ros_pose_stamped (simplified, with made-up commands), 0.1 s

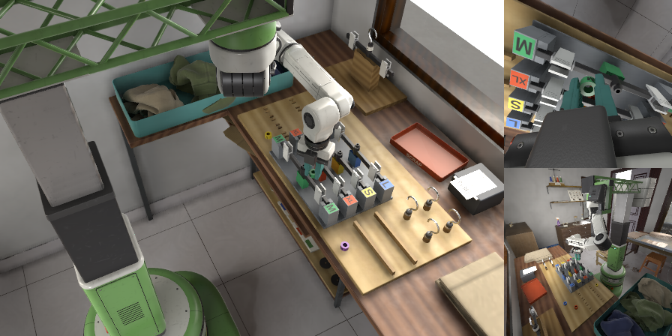R 530 -24 138, 0 0 -100, -57 82 0, 21. Base. Camera -27 -802 1223, 28 60 -75, 90 -44 -2
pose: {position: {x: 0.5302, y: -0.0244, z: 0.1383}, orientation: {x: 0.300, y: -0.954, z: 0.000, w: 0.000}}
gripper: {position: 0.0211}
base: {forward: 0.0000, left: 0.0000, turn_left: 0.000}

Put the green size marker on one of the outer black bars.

pose: {position: {x: 0.5304, y: 0.0147, z: 0.1380}, orientation: {x: 0.229, y: -0.973, z: 0.000, w: 0.000}}
gripper: {position: 0.0000}
base: {forward: 0.0001, left: -0.0001, turn_left: 0.000}
